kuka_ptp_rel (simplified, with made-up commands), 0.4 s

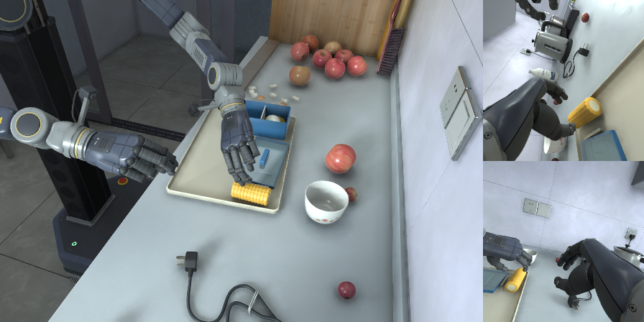R joints -69 -62 68 114 6 -8 75, 480 -340 173, 64 30 -70, 77 -28 58, 20, tips 15 30 124, 23 64 125, 6 64 125, -10 40 66, -22 39 59. L joints -12 56 -55 47 60 -30 -54, 613 -212 81, 52 -19 -83, -6 96 -26, 48, tips 15 -15 125, 24 -79 126, 7 -78 125, -10 -40 66, -21 -39 59. Torso joints 564. Base. Camera 743 -773 624, -19 73 -66, 96 27 3

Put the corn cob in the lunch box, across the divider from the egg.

L: PTP_REL {A1 -2.15, A2 0.85, A3 1.50, A4 -5.49, A5 10.10, A6 -0.60, A7 -14.22}
L: GRIP(48.5)
